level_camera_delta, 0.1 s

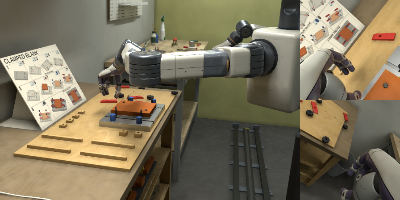R 349 333 1743, -5 100 1, -93 -5 36, 17, tips 15 25 124, 15 69 125, 6 43 74, -10 41 66, -22 39 59. L -151 391 1387, -2 100 2, 82 3 -58, 41, tips 15 -20 124, 24 -75 125, 6 -77 125, -10 -40 66, -21 -39 60. Base. Camera 494, 1 29 96, 100 -3 0

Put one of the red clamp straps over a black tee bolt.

R500500500500500500499t501500500i500499500m500500500r500501500l501500499 L488498566500537500488t501484496i499508499m500507498r500499498l500499498 B500500500
